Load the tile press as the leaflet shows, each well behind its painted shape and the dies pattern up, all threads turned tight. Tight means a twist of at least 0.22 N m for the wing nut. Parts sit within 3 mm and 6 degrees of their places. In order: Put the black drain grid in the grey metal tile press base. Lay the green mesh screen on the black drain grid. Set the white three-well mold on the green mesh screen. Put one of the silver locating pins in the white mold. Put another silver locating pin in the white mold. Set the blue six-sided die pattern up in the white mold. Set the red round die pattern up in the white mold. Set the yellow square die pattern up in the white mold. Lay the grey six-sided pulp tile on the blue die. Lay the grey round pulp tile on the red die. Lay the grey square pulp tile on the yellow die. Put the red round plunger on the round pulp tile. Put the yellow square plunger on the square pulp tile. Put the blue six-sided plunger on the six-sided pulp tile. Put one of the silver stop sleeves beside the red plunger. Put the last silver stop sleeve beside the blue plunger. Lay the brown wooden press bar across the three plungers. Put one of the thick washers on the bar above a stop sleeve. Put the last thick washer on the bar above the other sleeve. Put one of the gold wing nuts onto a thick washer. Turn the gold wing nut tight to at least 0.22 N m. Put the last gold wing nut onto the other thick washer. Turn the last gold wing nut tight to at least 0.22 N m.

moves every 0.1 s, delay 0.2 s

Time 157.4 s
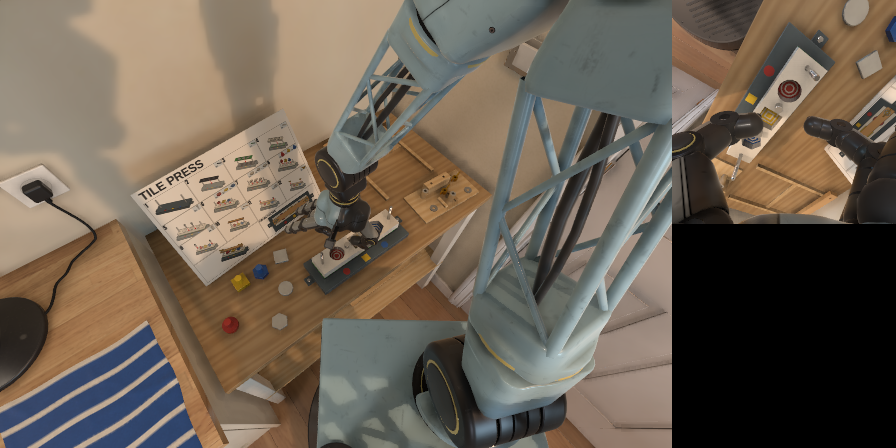C558 R499671345498600502404498526042t500466657i530625657m500532660r470622660e538502301 E501559

R459523457498453501500
R460526458498453501500
R463529461499458501500
R467530465499464501500r500503497
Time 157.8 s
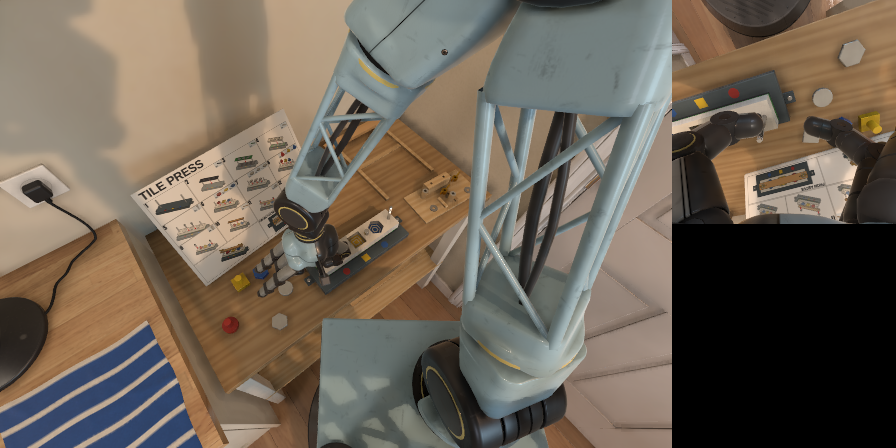C558 R480679325498600500411498454042t500466657i530625657m500532660r470621660e525507308 E501559

R471530469499469501500
R473529472499473501500
R478527477500479501500r500503497
R486523485500486501500
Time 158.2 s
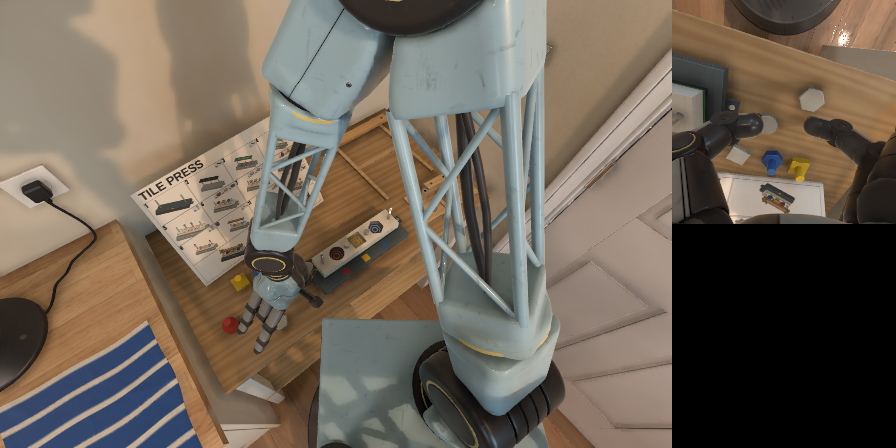C558 R469690312499600498441498419042t500466657i530625657m500532660r470620661e511513313 E501559

R494517492500492500500r500503497
R498508498r500503497
Rr500503497
Rr500503497
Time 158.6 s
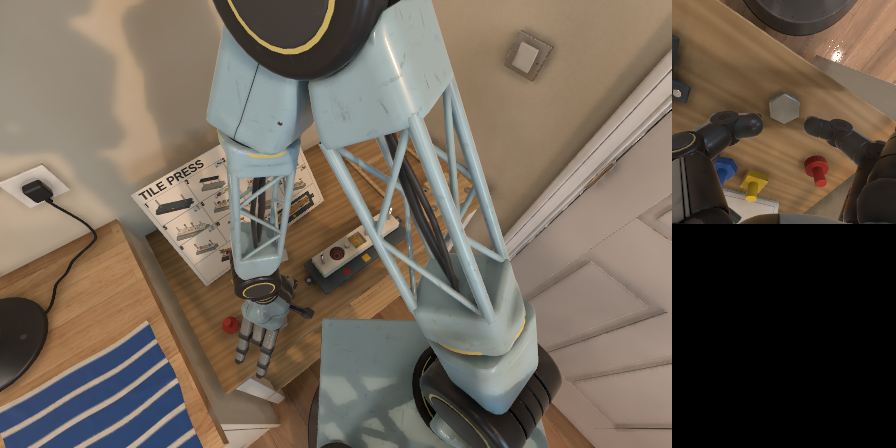C558 R462700305499600497461497408042t500466657i530625657m500532660r470619662e496520313 E501559

hold
hold
R500503499500499501500
R500506499500497501500r500506495
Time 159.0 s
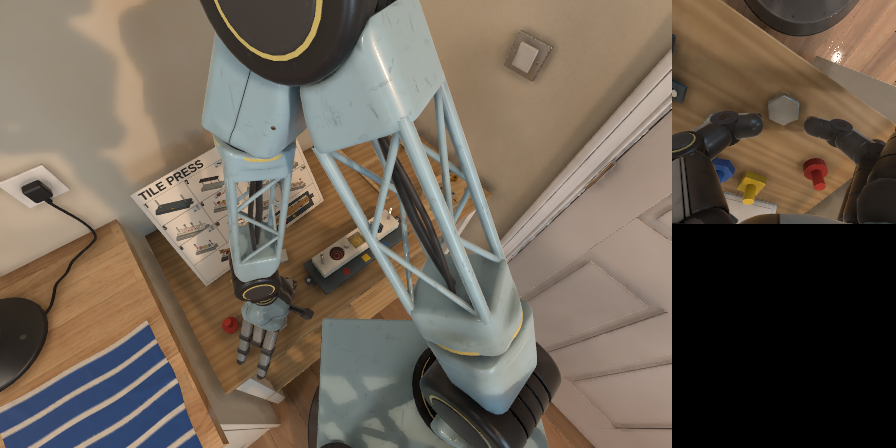C558 R462700305499600497461497408042t500466657i530625657m500532660r470616665e495520313 E501559

R500509499500497501500
R500509500
R501510500r500505496
R500509500r500505496
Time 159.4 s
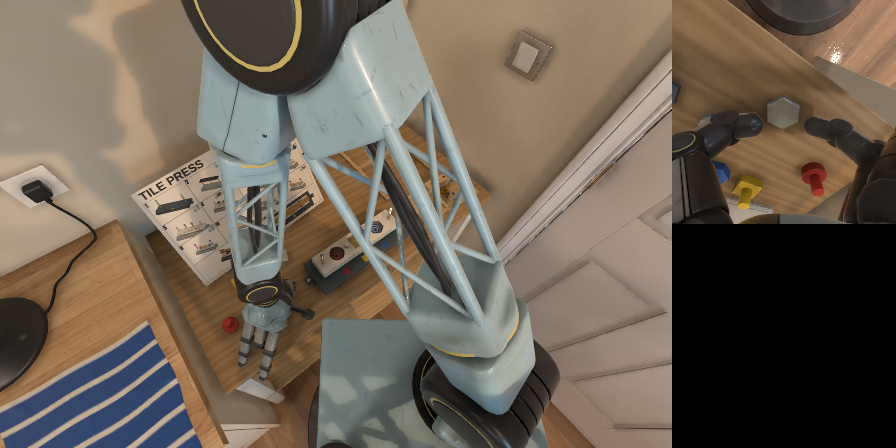C558 R462703305498600497464497407042t500466657i530625657m500532660r470618663e493521312 E501559

R500506500r500505496
R500502500r500504496
hold
hold
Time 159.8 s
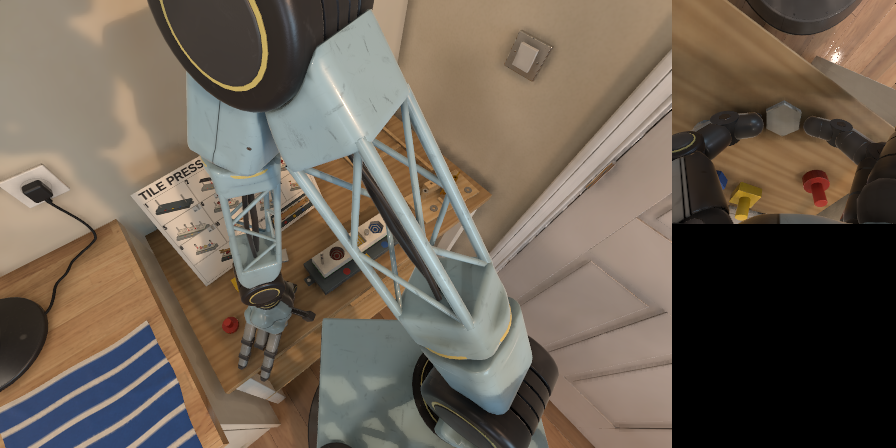C558 R462706305498600497464497407042t500466657i530625657m500532660r470622659e488524311 E501559

Rt500502501m500499500
Rt500506501m500496500
Rm500495500
Rt500505500m500495500
Rt500504500m500495500
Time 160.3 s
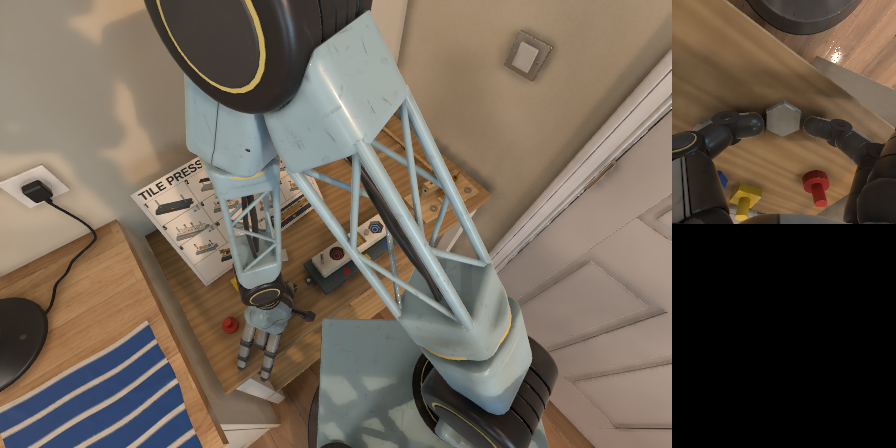C558 R462706305498600497464497407040t500467658i530625657m500531660r470624657e487524310 E501559

Rm500495500
Rt500499499i500499501m500498499r500500501
Rt500501498i500495504m500495497r500495504
Ri500493506r500493506
R500491500500499500500t500503499i500492506m500495499
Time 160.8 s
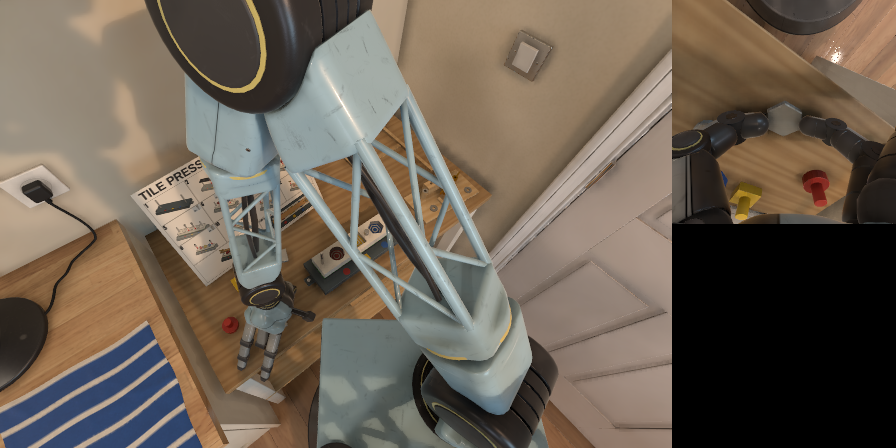C558 R462706305498600497464497407031t500472659i530625657m500526661r470625657e488524310 E501559

R501479500i500492506r500498502
R503467503500498500500t500504499i500492506m500495499r500499500
R506460505500497500500t500505498i500492505m500493497r500498501e551475500
R509457509500495500500i500492505m500492497r500496503e552472490
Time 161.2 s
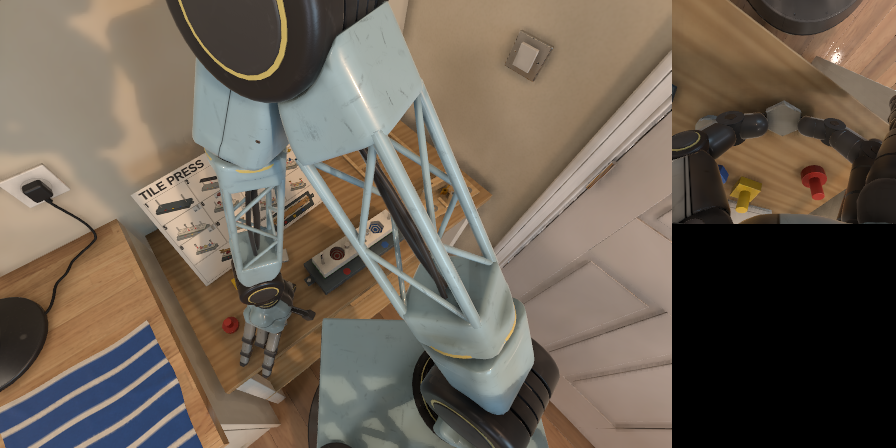C558 R462701305498600498465497406030t500471658i530615665m500525660r470615666e497519312 E501559

R517457515499494500500t500506498i500492505r500492505e552473483
R524460523499494499500i500492505r500492505e551475480
R528469527499494499500i500492505r500495503e543481481
R529480528499493500500t500505498i500492504r500494503e534488490
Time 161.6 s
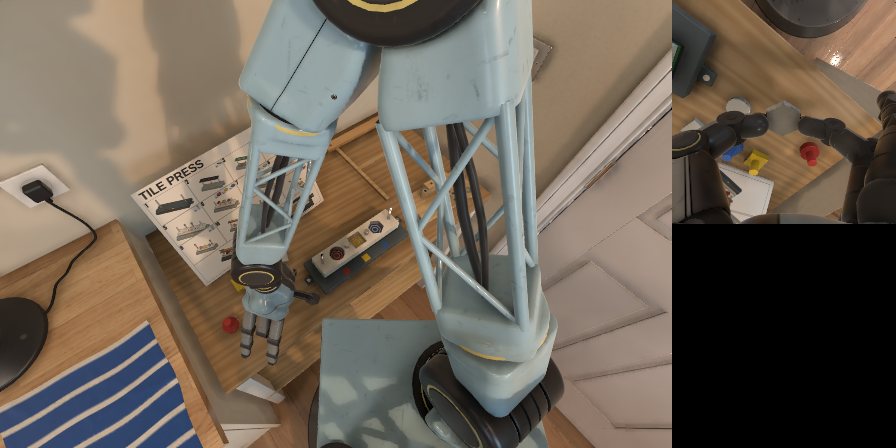C558 R466686309498600498471498404030t500471658i530607670m500525660r470611668e513510308 E501559

R530487529499493500500
R532491532499493500500i500496502r500495503
R534493533500493499500i500497501r500495503
R537496536500493499500
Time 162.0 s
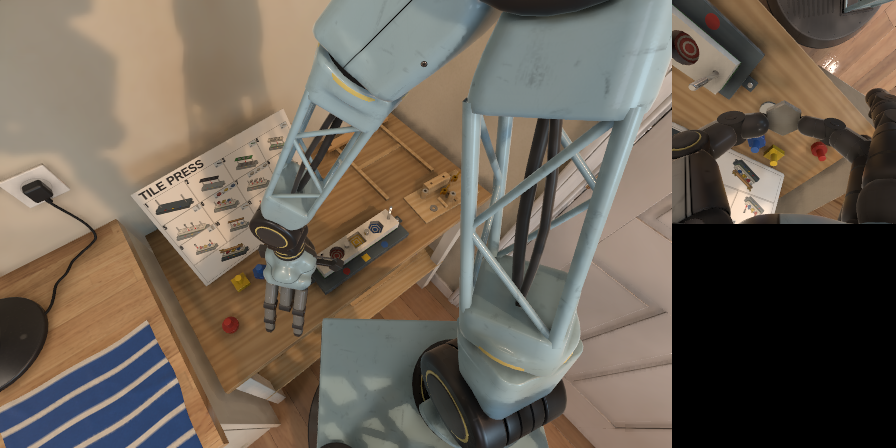C558 R477676320498600497480497402030t500472658i530597675m500525660r470602673e529504303 E501559

R539499539500492499500
R543502541500491500500
R545505544500491500500
R546507546501491499500
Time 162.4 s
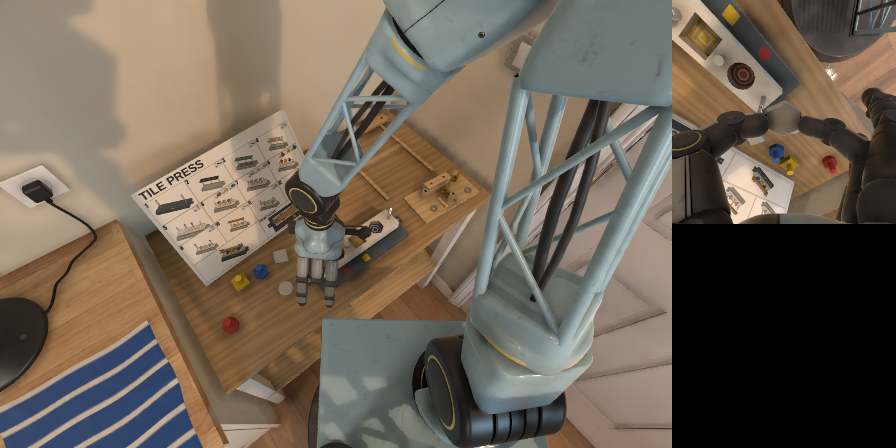C558 R492674335499600496491496401030t500472658i530594676m500525660r470598676e540504307 E501559

R547511546501491499500
R546514546501492499500
R542519541500493499500
R535522534501494499500
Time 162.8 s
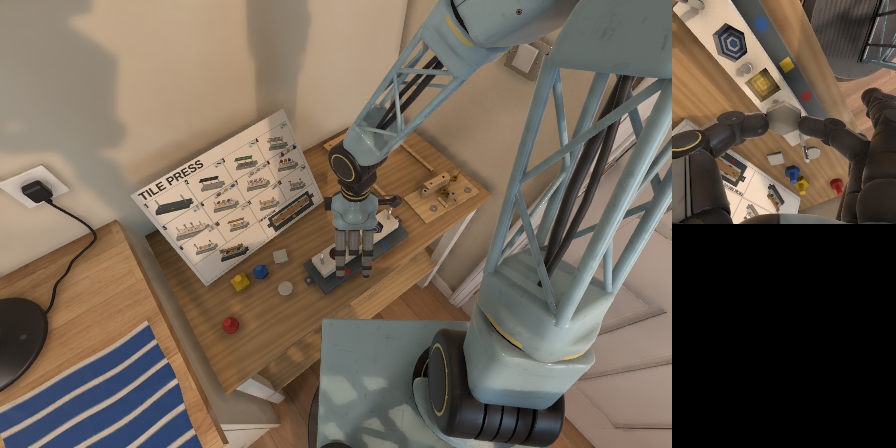C558 R513678355500600496505496400030t500472658i530594676m500525660r470598676e554509319 E501559

R523523522501496499500
R511521511
R503514504501499500500
R500506501
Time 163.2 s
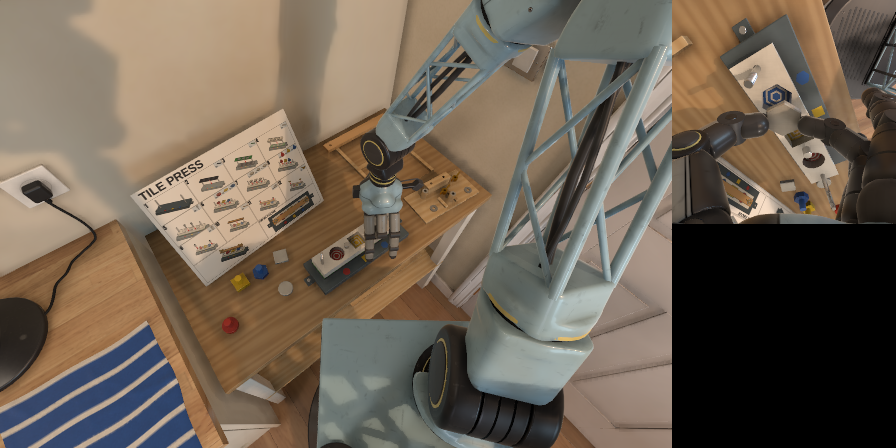C558 R525686368500600495513495401030t500472658i530594676m500525660r470598676e560516330 E501559

hold
hold
hold
R500501500501500499500
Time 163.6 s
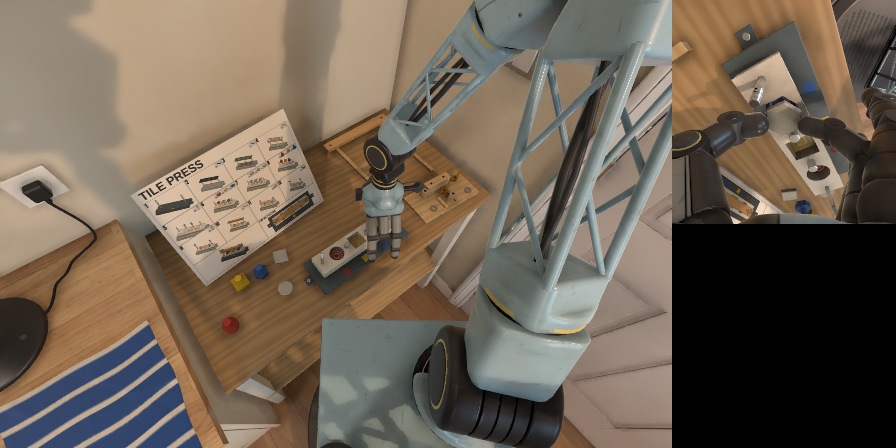C558 R525689368500600496513496401030t500472658i530594676m500525660r470598676e559516332 E501559

R500503500
R499505500502501499500
R499506501502501499500
R499505500502500499500
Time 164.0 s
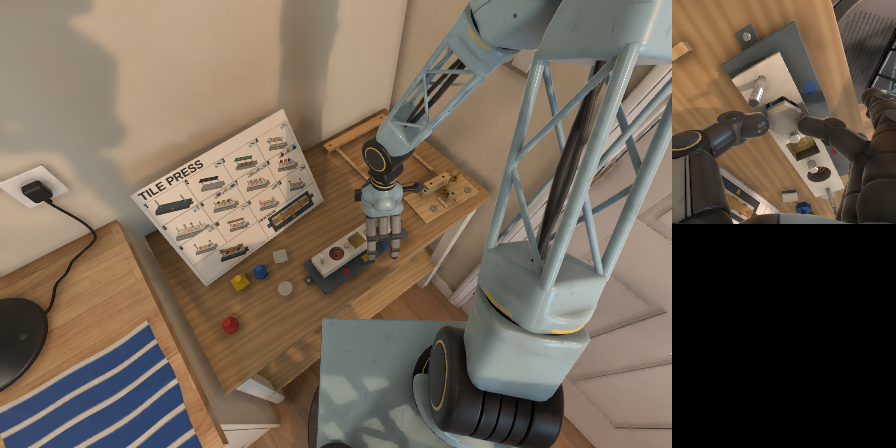C558 R525689368501600497513497401030t500472658i530594676m500525660r470598676e558516332 E501559

R500504500
R501504500
R500504500
R499503500
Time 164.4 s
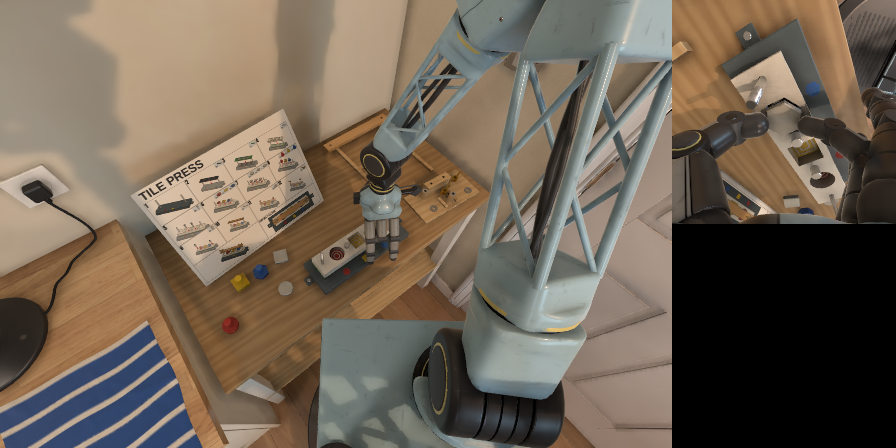C558 R525691368502600499513499401030t500472658i530594676m500525660r470598676e555517333 E501559

hold
hold
Rt500503499m500494498
Rt500501500m500499500
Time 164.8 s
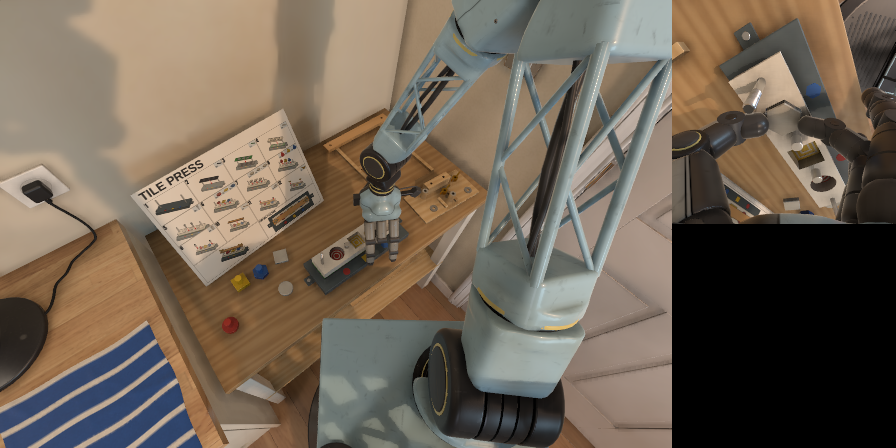C558 R525693369502600499513499401030t500472658i530594676m500525660r470598676e554518334 E501559

Rt500499500m500501500
hold
Rt500498500m500502500
Rt500496500i500513494m500504500r500511494
Rt500495500i500517491m500506500r500519488
